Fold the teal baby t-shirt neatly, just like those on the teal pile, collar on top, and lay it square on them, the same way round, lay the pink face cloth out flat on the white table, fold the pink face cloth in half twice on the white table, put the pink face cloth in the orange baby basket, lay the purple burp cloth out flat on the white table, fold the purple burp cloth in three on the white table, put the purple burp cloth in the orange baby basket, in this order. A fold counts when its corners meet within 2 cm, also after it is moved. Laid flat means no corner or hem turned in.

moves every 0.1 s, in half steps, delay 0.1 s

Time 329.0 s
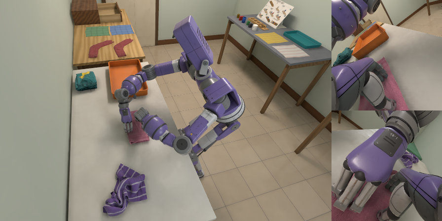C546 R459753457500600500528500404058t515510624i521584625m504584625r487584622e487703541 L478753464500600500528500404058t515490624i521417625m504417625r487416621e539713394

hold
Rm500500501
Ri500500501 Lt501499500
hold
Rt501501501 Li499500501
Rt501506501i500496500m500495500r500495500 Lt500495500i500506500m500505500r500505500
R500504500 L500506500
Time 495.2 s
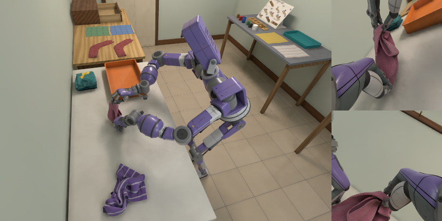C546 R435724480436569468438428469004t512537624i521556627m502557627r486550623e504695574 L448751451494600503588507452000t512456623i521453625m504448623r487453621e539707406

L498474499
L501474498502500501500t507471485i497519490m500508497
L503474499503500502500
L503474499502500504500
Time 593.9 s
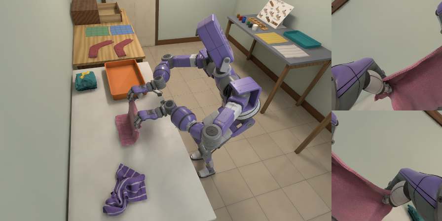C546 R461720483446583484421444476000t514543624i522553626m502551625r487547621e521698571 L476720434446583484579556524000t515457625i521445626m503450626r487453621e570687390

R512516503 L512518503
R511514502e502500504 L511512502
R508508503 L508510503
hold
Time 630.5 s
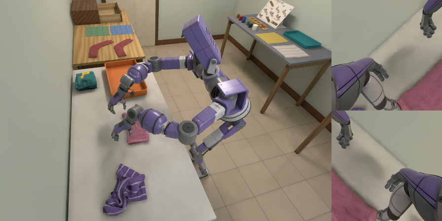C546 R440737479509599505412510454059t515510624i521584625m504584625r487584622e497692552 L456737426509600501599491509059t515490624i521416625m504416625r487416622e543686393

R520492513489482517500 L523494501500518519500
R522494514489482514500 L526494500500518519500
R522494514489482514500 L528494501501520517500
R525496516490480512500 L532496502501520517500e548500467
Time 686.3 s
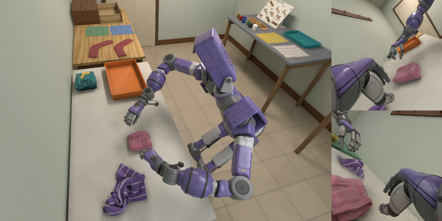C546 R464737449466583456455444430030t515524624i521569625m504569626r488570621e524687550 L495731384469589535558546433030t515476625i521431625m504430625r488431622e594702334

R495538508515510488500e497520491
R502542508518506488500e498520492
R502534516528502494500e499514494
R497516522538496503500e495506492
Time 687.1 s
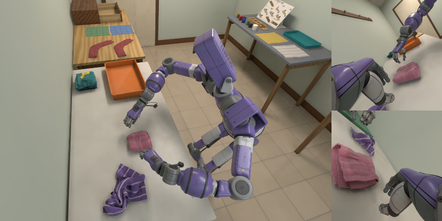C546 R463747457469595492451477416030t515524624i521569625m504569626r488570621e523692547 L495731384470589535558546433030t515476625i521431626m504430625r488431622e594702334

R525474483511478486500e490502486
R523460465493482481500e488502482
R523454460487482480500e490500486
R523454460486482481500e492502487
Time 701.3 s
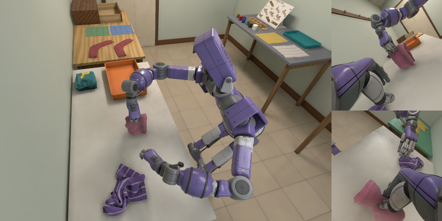C546 R473721445491595529527530409003t516529626i521548625m508547625r487547622e506680513 L495731384469589535558546433030t515476625i521431626m504430625r488431622e594702334

hold
hold
hold
hold
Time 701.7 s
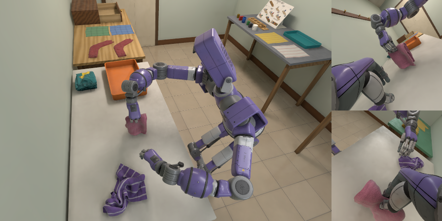C546 R473721445491595529527530409003t516529626i521548625m508547625r487547622e506680513 L495731384469589535558546433030t515476625i521431625m504430625r488431622e594702334

hold
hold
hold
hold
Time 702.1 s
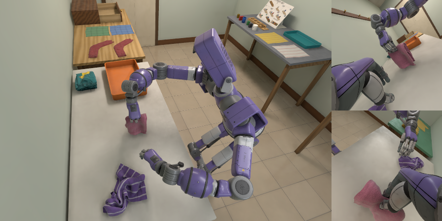C546 R473721445491595529527530409003t516529626i521548625m508547625r487547622e506680513 L495731384469589535558546433030t515476625i521431625m504430625r488431622e594702334

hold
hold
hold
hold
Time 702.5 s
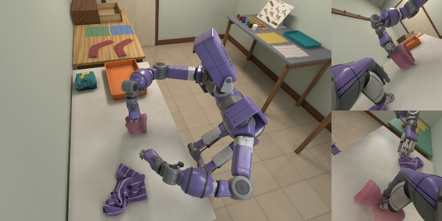C546 R473721445491595529527530409003t516529626i521548625m508547625r487547622e506680513 L495731384469589535558546433030t515476625i521431625m504430625r488431622e594702334

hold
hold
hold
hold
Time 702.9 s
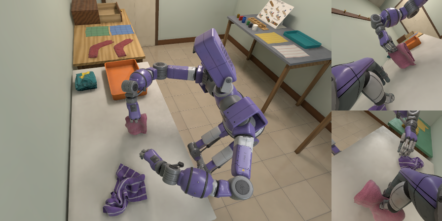C546 R473721445491595529527530409003t516529626i521548625m508547625r487547622e506680513 L495731384469589535558546433030t515476625i521431626m504430625r488431622e594702334

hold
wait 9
R498496506
R496492509503500499500
R495488516504500501500
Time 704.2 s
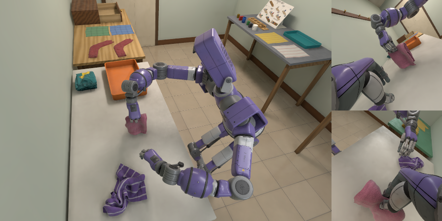C546 R473721445491595529527530409003t516529626i521548625m508547625r487547622e506680513 L495731384469589535558546433030t515476625i521431626m504430625r488431622e594702334

R494486520
R493486526503500502500e502482516
R490486530506500502500e503484514
R490492534506500502500e501488513
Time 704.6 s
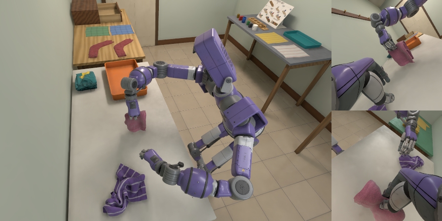C546 R471719450491594531527533409003t516529626i521548625m508547625r487547622e506678515 L495731384470589535558546433030t515476625i521431625m504430625r488431622e594702334

R489496538506500502500 L500500500
R488500540506500502500
R487500542506500502500
R490500534506500502500
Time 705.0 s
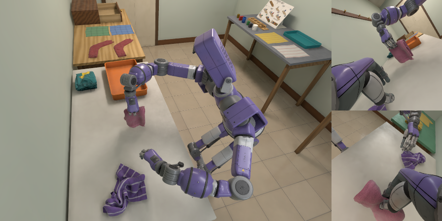C546 R469717458489593535526537411003t515529626i521548625m508547625r487547622e507676519 L495731384469589535558546433030t515476625i521431625m504430625r488431622e594702334

R494502524508500503500
R497514512511500502500
R498528503512500503500
R502532494511500502500
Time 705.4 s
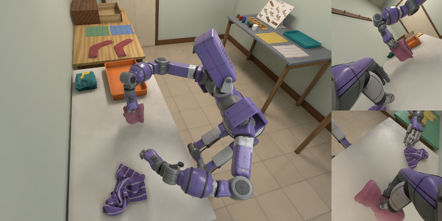C546 R467718463488591540525542413003t515529626i521547625m508547625r487547622e508676521 L495731384469589535558546433030t515476625i521431625m504430625r488431622e594702334

R503526488506500502500
R507520478503500502500
R511518469
R512516463
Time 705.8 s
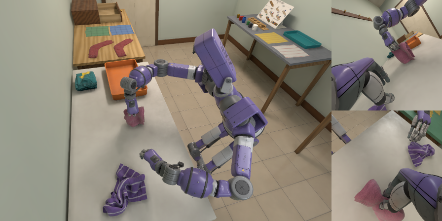C546 R468724461487588545525547415003t515529626i521547625m508547625r487547622e507678518 L495731384470589535558546433030t515476625i521431625m504430625r488431622e594702334

R511514462
R510514463
R510514466
R509512468e497498479
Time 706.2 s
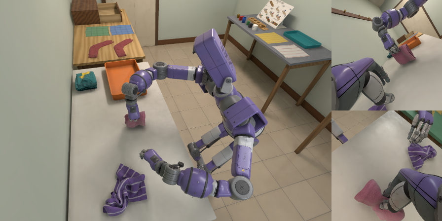C546 R470727453487588545525547415003t515529626i521547625m508547625r487547622e506680513 L495731384470589535558546433030t515476625i521431626m504430625r488431622e594702334

R510512466
R510512466
R511514469
R508516469
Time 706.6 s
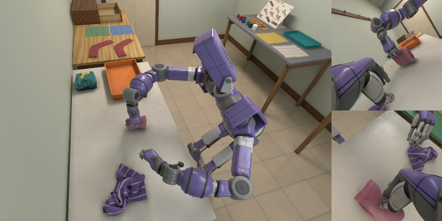C546 R472730446487588545525547415003t515529626i521547625m508547625r487547622e505681508 L495731384469589535558546433030t515476625i521431625m504430625r488431622e594702334

R508518469
R509520472
R510522470
R509522472
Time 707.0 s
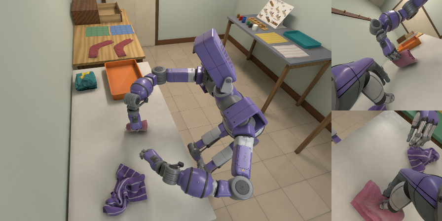C546 R474734440487588545525547415003t515529626i521547625m508547625r487547622e505683503 L495731384470589535558546433030t515476625i521431625m504430625r488431622e594702334

R509522472
R509522472
R509522472
R509522472498500499500
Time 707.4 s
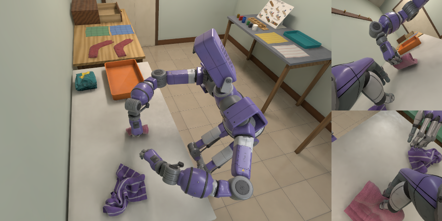C546 R476738434487588545525547415003t515529626i521547625m508547625r487547622e505685498 L495731384470589535558546433030t515476625i521431626m504430625r488431622e594702334

R507522474
R507522474497500501500
R509522472
R509522472497500501500
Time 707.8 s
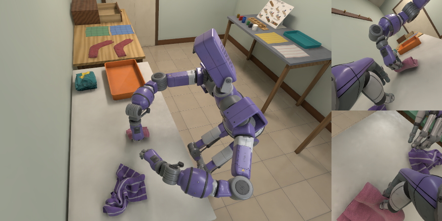C546 R478743429487589544525546415003t515529626i521547625m508547625r487547622e506688493 L495731384470589535558546433030t515476625i521431625m504430625r488431622e594702334

R509520472497500498500
R506518476497500498500
R507516478e504502486
R506512483497500501500
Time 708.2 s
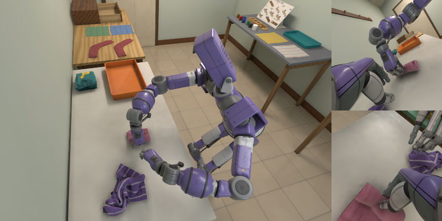C546 R479747423488590542525544414003t515529626i521548625m508547625r487547622e506690489 L495731384470589535558546433030t515476625i521431626m504430625r488431622e594702334

R503508488
hold
hold
hold
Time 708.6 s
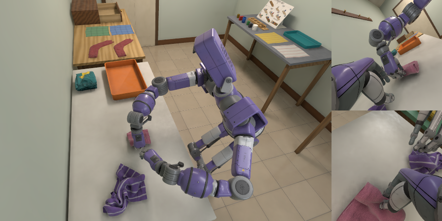C546 R480749420488590541525543413003t515529626i521548625m508547625r487547622e507691487 L495731384469589535558546433030t515476625i521431625m504430625r488431622e594702334

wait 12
R499496502498500499500
R497490508497500498500
R496482514494500498500
R495476518494498498500
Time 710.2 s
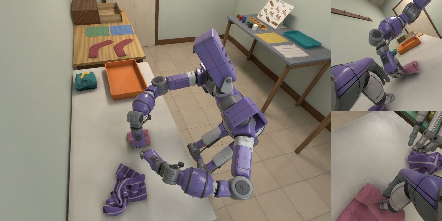C546 R480748421488591540526542413003t515529626i521548625m508547625r487547622e507690488 L495731384469589535558546433030t515476625i521431625m504430625r488431622e594702334

R493470522492498497500
R491468525492500497500
R491466528491500496500
R493468529491500496500
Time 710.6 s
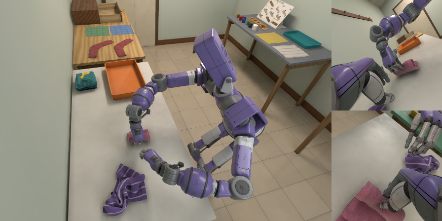C546 R479742425489593535527537411003t516529626i521548625m508548626r487547622e506689495 L495731384469589535558546433030t515476625i521431626m504430625r488431622e594702334

R491468528492500497500
R491468528492500497500
R490468530491500496500
R490468530491500496500
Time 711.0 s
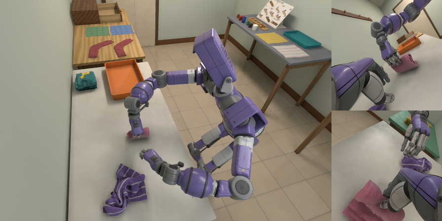C546 R477736431491595529528530409003t516530626i521548625m508548626r487547622e505687502 L495731384469589535558546433030t515476625i521431625m504430625r488431622e594702334

R490470530492500497500
R492470531492500497500e501486532
R491470532492500497500m497489494
R491472532492500497500
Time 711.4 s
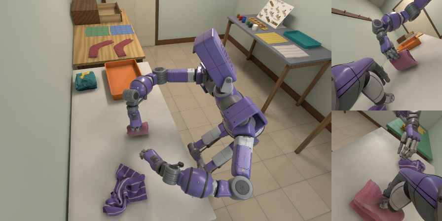C546 R475730437493597523528524407003t516530626i521549625m508548626r487547622e506686509 L495731384469589535558546433030t515476625i521431626m504430625r488431622e594702334

R490474534494502498500i497479489
R490474534494500498500
R490474534494500498500
R489474536495500497500
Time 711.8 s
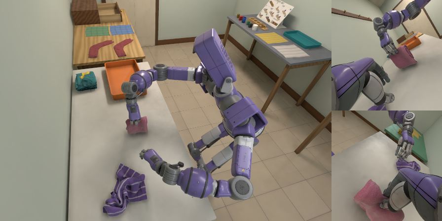C546 R473724443494598518528519406003t516531626i521549625m507548626r487547622e507684516 L495731384469589535558546433030t515476625i521431626m504430625r488431622e594702334

R489478536495500497500
R488480537
R489486538498500499500
R488490540498500499500t504540482
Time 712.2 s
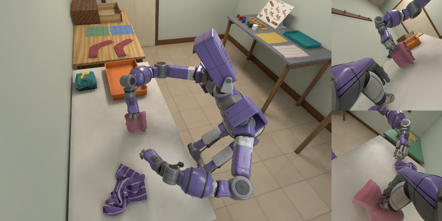C546 R471719451496599514528515405003t516531626i521550625m507549626r487547622e508683521 L495731384469589535558546433030t515476625i521431625m504430625r488431622e594702334

R488498545
R487502546e509494527
R490508534
R494514517
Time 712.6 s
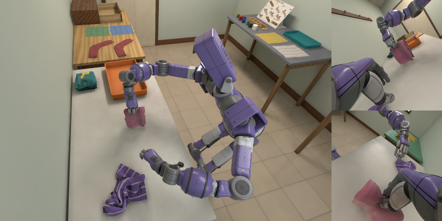C546 R468718460496599513528514405003t516531626i521550625m507549626r487547622e510683526 L495731384470589535558546433030t515476625i521431625m504430625r488431622e594702334

R499524502
R502530489
R507528474
R512522463
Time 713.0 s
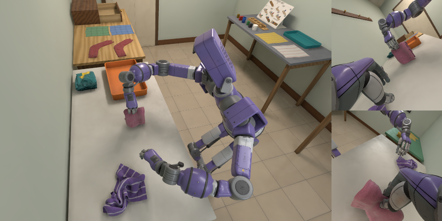C546 R468723461497599514528514405003t516531626i521550625m507549626r487547622e510684527 L495731384469589535558546433030t515476625i521431625m504430625r488431622e594702334

R514518457499500502500
R513516458
R512516460
R511514462
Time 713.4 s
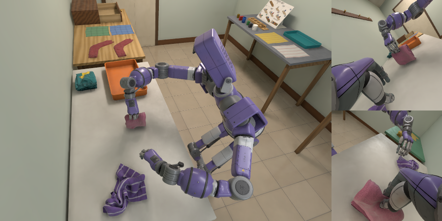C546 R470727453496599513528514405003t516531626i521550625m507549626r487547622e509687523 L495731384469589535558546433030t515476625i521431626m504430625r488431622e594702334

R512516463
R511516464
R511520464
R510522466502500501500e493502474
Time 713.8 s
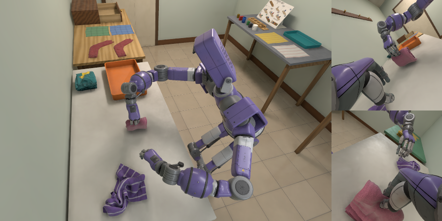C546 R473730445496599513528514405003t516531626i521550625m507549626r487547622e508689519 L495731384469589535558546433030t515476625i521431625m504430625r488431622e594702334

R511524464504500501500
R508522465503500502500
R510524466506500502500
R509524468508500503500
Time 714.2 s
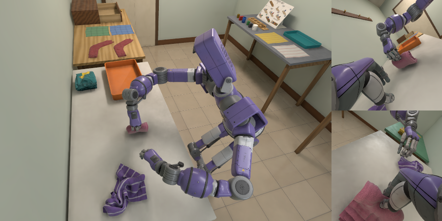C546 R475735438495599516528516406003t516531626i521550625m507549626r487547622e507690513 L495731384469589535558546433030t515476625i521431626m504430625r488431622e594702334

R511526464509500504500
R511526464511500505500
R510526466514500504500
R509526468516500505500
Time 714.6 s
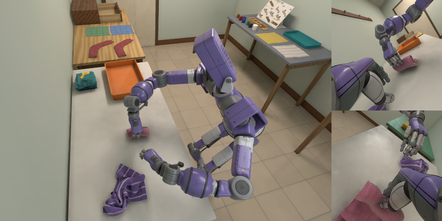C546 R477740431493597522528523407003t516531626i521549625m507549626r487547622e506691505 L495731384470589535558546433030t515476625i521431626m504430625r488431622e594702334

R510526466516500505500
R510524466514500504500
R510524470514500504500
R507522474512500503500
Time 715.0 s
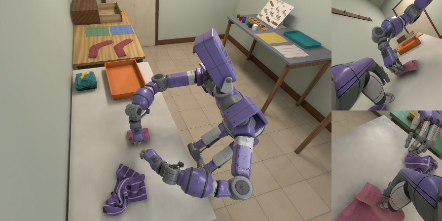C546 R479745424490594533527534410003t516531626i521549625m507548626r487547622e506691495 L495731384470589535558546433030t515476625i521431625m504430625r488431622e594702334

R506516480509500504500
R504510486506500502500
R503504492503500502500
hold
